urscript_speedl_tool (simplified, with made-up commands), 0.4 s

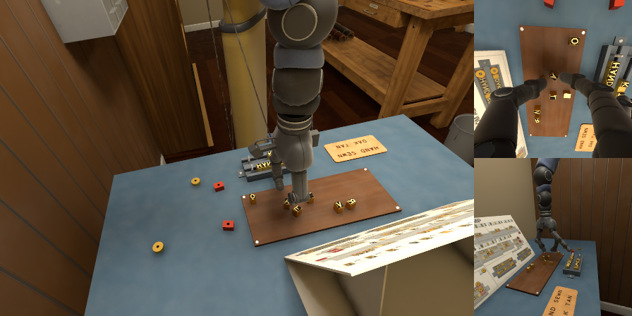R 75 454 375, 0 100 1, -19 -1 98, 73, tips 0 -22 176, 15 21 178, -15 125 156. Base. Camera 528, -7 68 73, 100 10 0

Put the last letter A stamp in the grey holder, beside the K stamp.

speedl(in_tool([0.003, 0.010, -0.001, -0.01, 0.00, -1.81]), a=5)
rq_move(133)
set_thumb([0.000, 0.000, 0.000])
set_index([0.000, 0.000, 0.000])
set_middle([0.000, 0.000, 0.000])
set_base([0.000, 0.000, 0.000])
